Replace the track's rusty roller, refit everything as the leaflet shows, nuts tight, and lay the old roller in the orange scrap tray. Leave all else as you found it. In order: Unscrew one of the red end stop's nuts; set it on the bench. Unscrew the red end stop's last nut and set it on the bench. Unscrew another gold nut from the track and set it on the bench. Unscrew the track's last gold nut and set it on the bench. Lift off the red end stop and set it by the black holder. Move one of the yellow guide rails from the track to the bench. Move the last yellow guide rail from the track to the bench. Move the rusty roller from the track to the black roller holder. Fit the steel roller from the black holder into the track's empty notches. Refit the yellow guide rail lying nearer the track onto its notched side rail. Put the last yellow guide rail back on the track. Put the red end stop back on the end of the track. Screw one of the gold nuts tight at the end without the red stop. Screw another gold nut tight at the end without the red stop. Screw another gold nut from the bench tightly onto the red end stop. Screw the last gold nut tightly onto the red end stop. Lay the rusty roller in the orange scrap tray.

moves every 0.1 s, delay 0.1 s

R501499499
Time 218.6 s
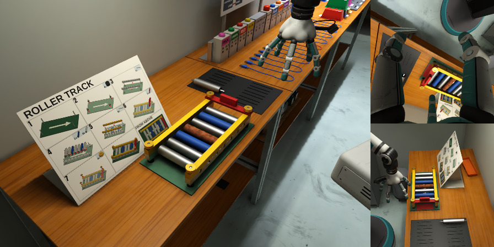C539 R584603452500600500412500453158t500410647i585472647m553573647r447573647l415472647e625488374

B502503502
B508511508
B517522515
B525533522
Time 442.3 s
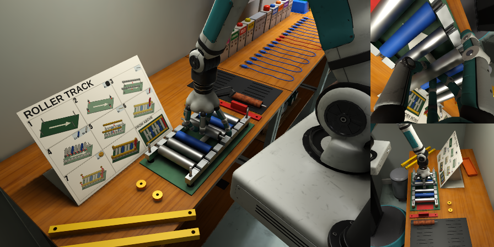C539 R513651429500600500439500421027t500477646i589471645m511517645r489517645l411471645e547500390

R501509499
R501509500
R502510500
R502509499
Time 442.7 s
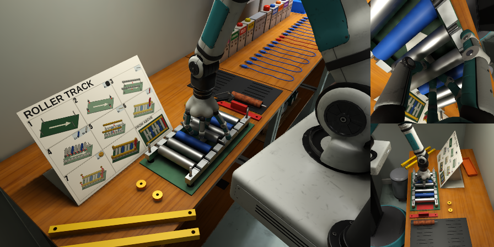C539 R513655429500600500439500421027t500477646i590471645m511517645r489517645l411471645e544502392

R502508499
R502508499
Rt500534475m485477481r515476481
hold
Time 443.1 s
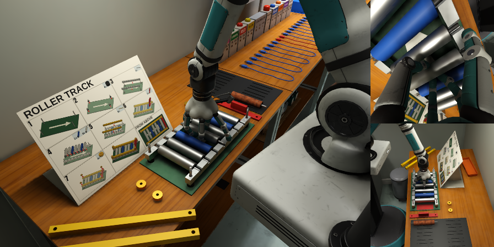C539 R513655429501600502439502421026t500477646i592470644m510517645r490517645l410471645e544503392

hold
R502508499t500518490i499500500m494486492r507486492
Rt500499500i499500500m502499500r499499500l500500501
R503507499i499500500r499500500l500501500
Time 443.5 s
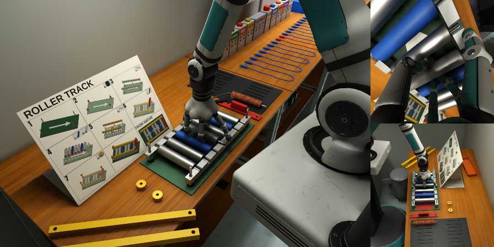C539 R513655429501600502439502421027t500476646i592470643m509519644r491518645l410470645e543503392

R503507499t500499500m502500500r498500500l500501500
Ri499501501r498500500
Rm501500500
R503504499
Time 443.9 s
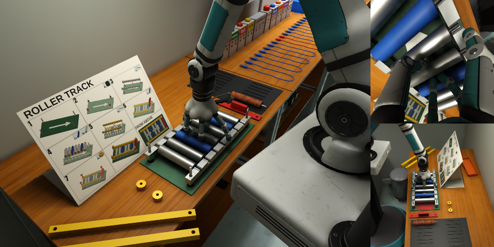C539 R513655429501600502439502421030t500475646i592470643m510519644r489519645l410471644e544503392

R503499499
R502489498i498500502
R501477498i499500501l500500501
R496473491t500499500i506498497m502502501r498502500l494497497
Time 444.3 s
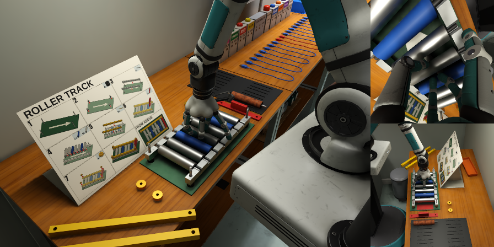C539 R513651429500600500439501421030t500475646i591470645m511519645r489519645l410471645e546500389

R487480481i512496493m503502501r497502501l486495492
R484489478i516495489m504502501r496502501l485495491
R487496483t500499500i514496490m503502501l486496490
R494499490t500499501i508498493m502501501r498501501l490497492
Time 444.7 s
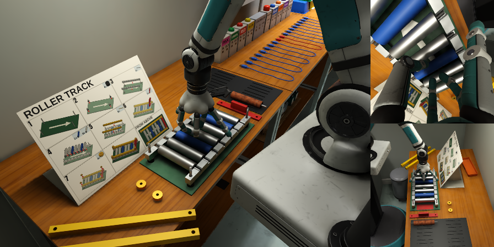C539 R507645421500600501439500421035t500474646i604466637m514521646r485521646l395466636e547496383

Ri507498494l493498494
R501499499i506498494
Ri506498494m501500500l497499497
Ri504499496
hold
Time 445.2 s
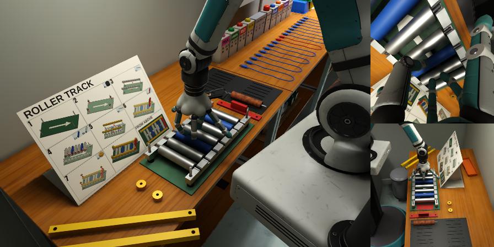C539 R506645420500600500439500421038t500473647i609465633m516521646r485522647l388464629e546496382

hold
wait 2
R500494498500502500500
R498489495500506500500
R491489485500515500500
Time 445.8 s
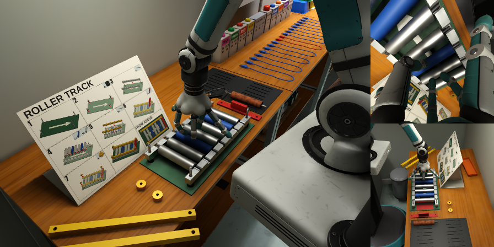C539 R506643419500600500436500423038t500473647i609465633m516521646r485522647l387463629e547495381

R483493474500525500500
R477497465500533500500
R474500461500538500500
R473501460500540500500
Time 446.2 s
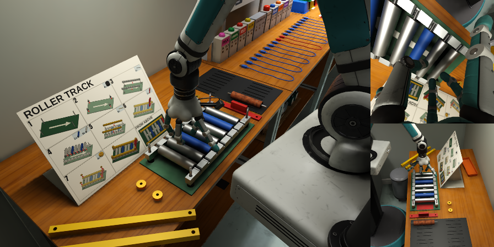C539 R496641406501600501409501459038t500473647i609465633m516521646r485522647l387463629e544494374

R473501460499539501500
R474501460499539501500
R474501461499540501500
R473501461500540501500
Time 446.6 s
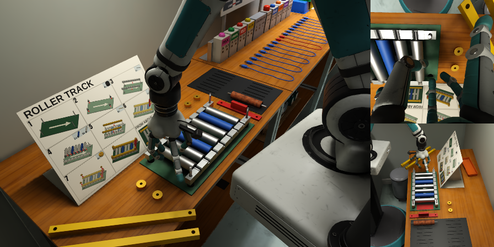C539 R485642389500600500401500516038t500473647i609465633m516521646r485522647l387463629e538496367

R473501460500539501500
R473501460499539501500
R474502460499540501500
R473501460499540500500
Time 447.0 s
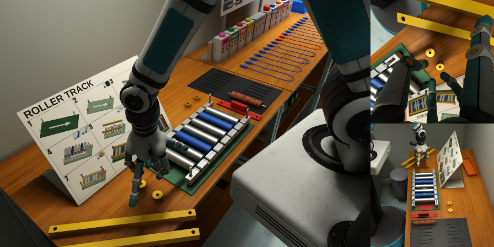C539 R473643371500600501427500568038t500473647i609465633m516521646r485522647l387463629e532498360

R473501460499540500500
R473502460500540501500
R478511466500534501500
R483519475499526501500
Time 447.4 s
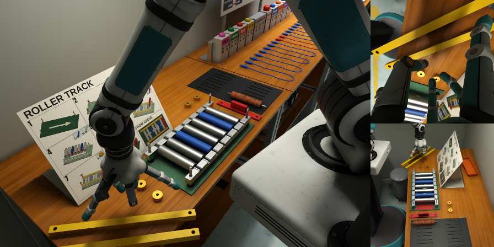C539 R461647353501600501479499598038t500473647i609465633m516521646r485521647l387463629e525503353

R491520486499515501500
R498516495
R502508500
R502502501
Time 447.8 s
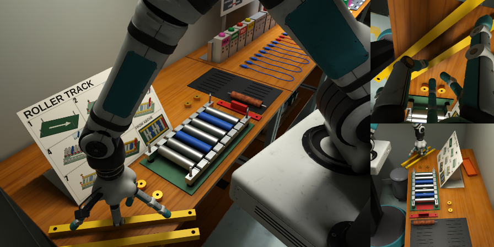C539 R459653351500600500488500599038t500473647i609465633m516521646r485521647l387463629e519507351

R501499500
hold
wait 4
R501506500
R501513500
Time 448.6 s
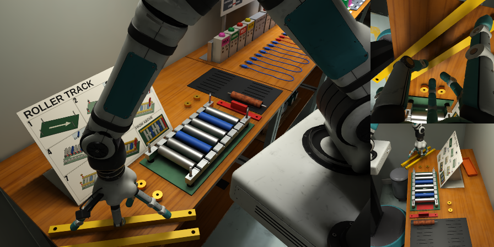C539 R459653351500600500487500599038t500473647i609465633m516521646r485521647l387463629e518508351

R501518500
R501519500
R502517500
R501512500
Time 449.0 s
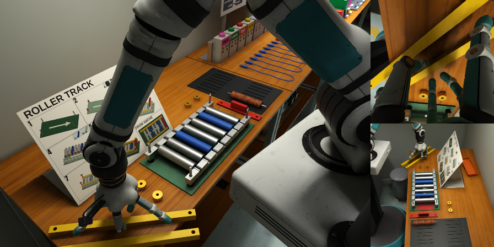C539 R459662351500600500487500599038t500473647i609465633m516521646r485521647l387463629e514513351

hold
hold
R502499500t500502500m499499500r501499500
Rt500506500m497497500r503496500
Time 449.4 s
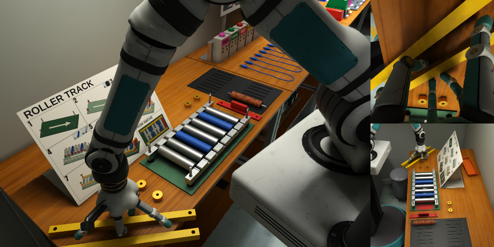C539 R459663351500600500487500599038t500473647i609465633m516521646r485521647l387463629e513514351

hold
Rt500506500m497496500r503496500
Rt500506500m498496500r503496500
Rt500506500m498496500r503496500
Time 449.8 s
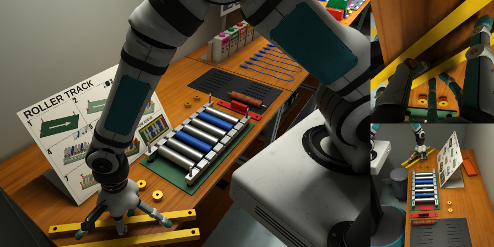C539 R459663351500600500487500599026t500481647i609465633m513518646r488517647l387463629e513514351

Rt500504500m497496500r503496500
Rt500500499m497496500r500499500
Rt500509495m496495497r504494496l501500501
Rt500523485i501499499m490485489r511484488l504501504
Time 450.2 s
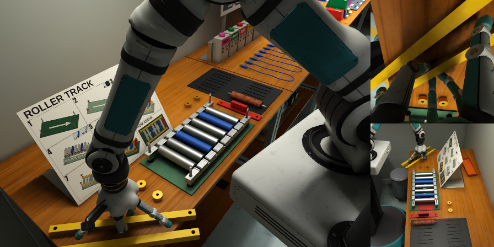C539 R459663351500600500487500599022t500482647i609465633m511515647r489516647l387463629e513514351

Rt500534475i498500502m484477480r517476480l506502505
Rt500535472i495501504m483475478r518474478l506502505
Ri494502505m484475479r516474479l506502505
Rt500533473i494502504m485475479l506502505
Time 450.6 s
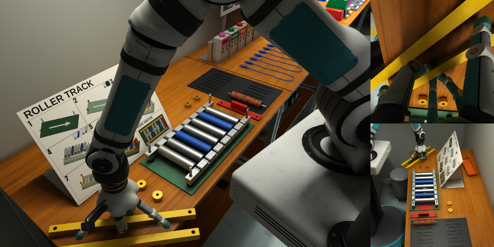C539 R459663351500600500487500599017t500485646i606465635m509515645r492515645l393465634e513514351

Ri495502503l506502505
Ri496501502r515473479l506502504
Ri494502504m486474480r514473479l506502504
R501498500i493502504l506502504
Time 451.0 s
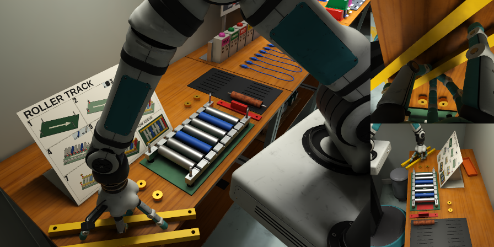C539 R459663351500600500487500599016t500485646i599468640m508515645r492515645l400467639e513514351

R501495500l506502504
R501491500
R502486500i496501502m487474480l502501501
R501481500
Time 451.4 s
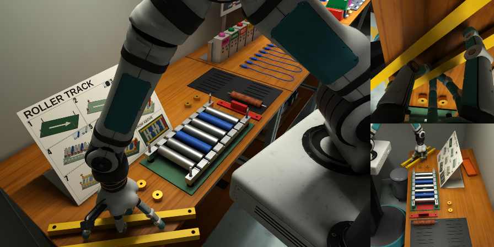C539 R459661351500600500487500599016t500485646i593470643m508515645r492515645l406469643e514512351

R501476500i496501502m487474479
R501474500r513472478l501500500
R502479500
R501486500r513472479l502501501
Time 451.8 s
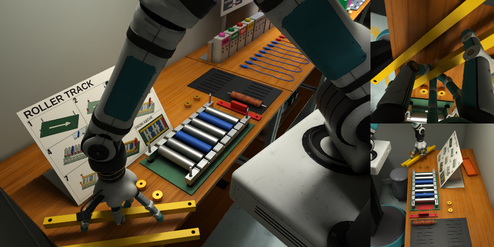C539 R459652351500600500487500599016t500485646i589471645m509514645r492514645l407470643e520506351

R501493500m488473480l503501501
R501497500
hold
hold
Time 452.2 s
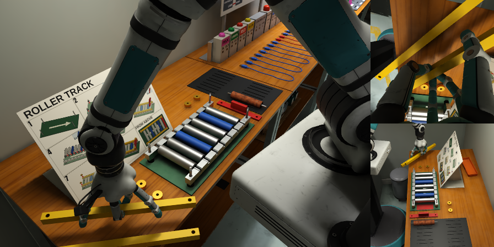C539 R459650351500600500487500599016t500485646i589471645m509514645r492514645l410471645e521506351

R501493500
R501485500r512472479l501500500
R502472500
R505464502
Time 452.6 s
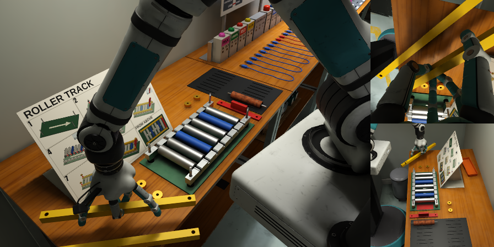C539 R459646351500600500487500599016t500485646i589471645m509514645r492514645l411471645e525503351

R516468513500496500500m489473480
R528479525500491500500
R536489533500489500500
R539495535500488499500
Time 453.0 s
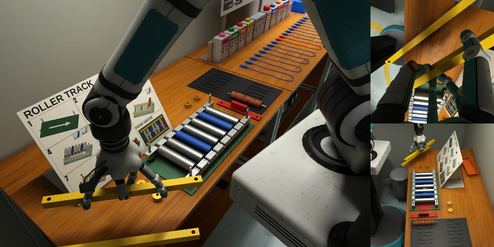C539 R466634358499600500479500598016t500485646i589471645m509514645r491514645l411471645e536495355

R541499535501488499500m490473480r511471479
R540499535501488500500
R540499535500488500500
R540499536500488499500
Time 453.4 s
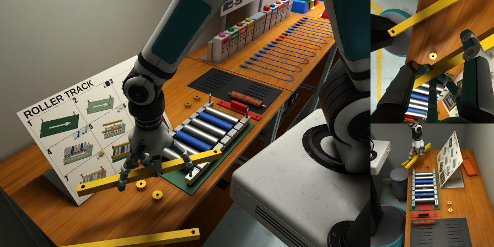C539 R483634374500600500462500592016t500485646i589471645m509514645r491514645l411471645e546491360

R540499536501487499500
R540499536501487500500
R540499535501488500500
R540499535501488499500r510471479
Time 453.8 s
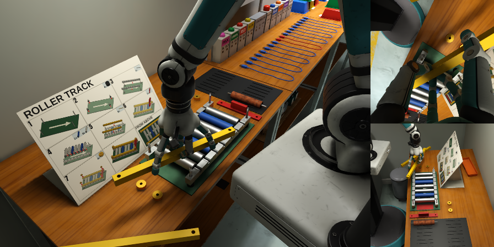C539 R500634389500600500445500584016t500485646i589471645m509514645r491514645l411471645e555488364

R540499536501488499500
R540499536501488499500
R540499536501488499500
R539500535501488499500m491473480
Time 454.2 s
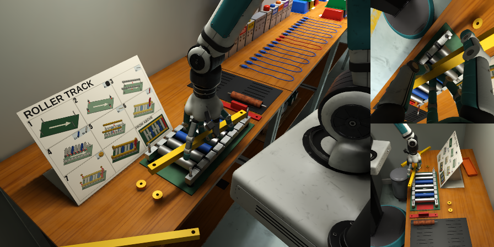C539 R516634405500600500431500573016t500485646i589471645m509514645r491514645l411471645e561488368

R535504532501489500500
R529509526501491499500
R517512515500495499500r509471480
R506511507
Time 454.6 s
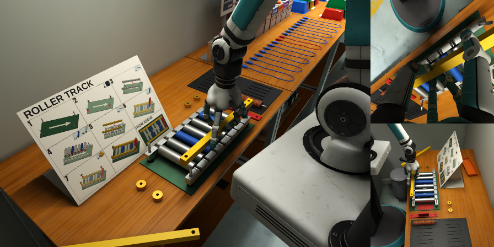C539 R530637417500600500421500562016t500485646i589471645m509514645r491514645l411471645e562489374

R502507502
R501502500501500500500m492473481
hold
hold
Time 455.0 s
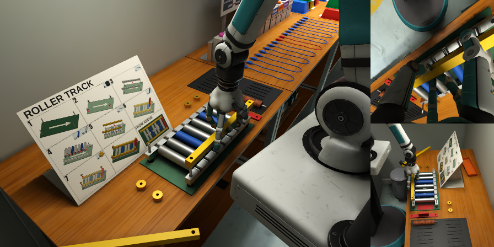C539 R530640418500600501421500561016t500485646i589471645m509514645r491514645l411471645e561489376

R500499500501501500500
R499500500501502500500
R500500500500501500500
R501499500500499500500
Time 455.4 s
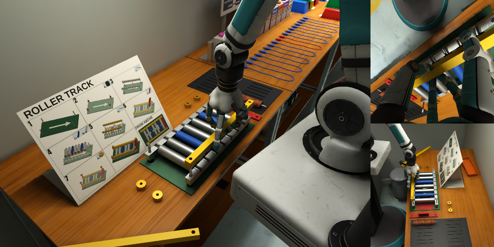C539 R530640418501600501422500562016t500485646i589471645m509514645r491514645l411471645e560490376

hold
R502499500500499500500m493472481r508471480
R502499500
hold
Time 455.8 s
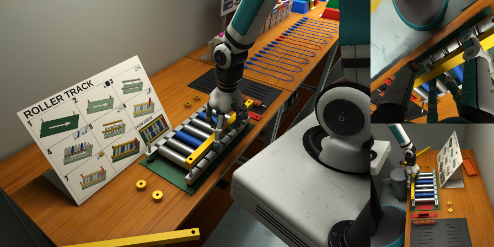C539 R530640418501600501421500561016t500485646i589471645m509514645r491514645l411471645e561490376

hold
R501499498500501500500
R501499498500502500500
hold
R501498501500499500500
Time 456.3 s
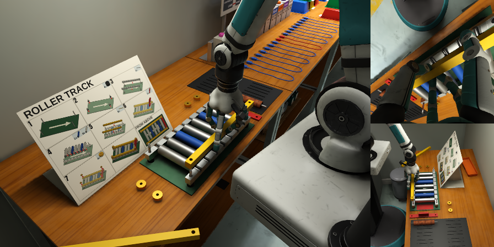C539 R530640417501600501422500562016t500485646i589471645m509514645r491514645l411471645e561490376

Rm494472481r507471480
hold
hold
R503500500500501500500
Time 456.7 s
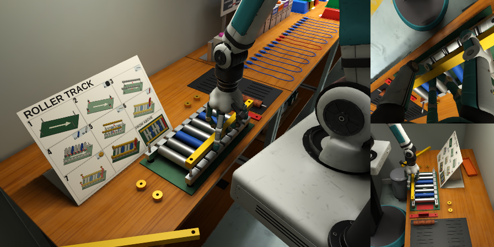C539 R530640418501600501421500561016t500485646i589471645m509514645r491514645l411471645e561490376

R503500500500502500500
hold
R500499500500499501500
Rm494472482r506471481
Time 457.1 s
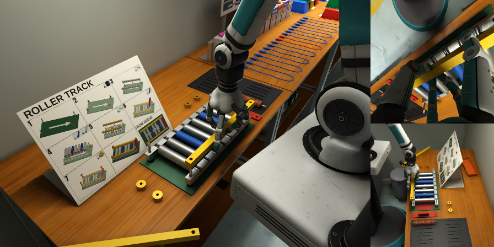C539 R530640418501600501422500562016t500485646i589471645m509514645r491514645l411471645e561490376

hold
R501499499
hold
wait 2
R501501500
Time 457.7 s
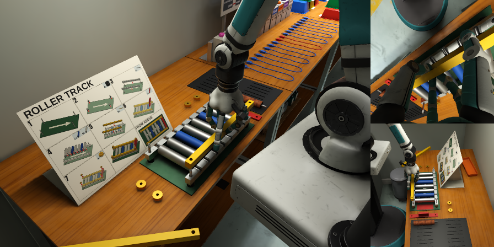C539 R530640418501600501422500562017t500485646i589471645m510514645r491514645l411471645e561490376

R501503501
R501504501m495472482r505471481
R501504501
R501502500
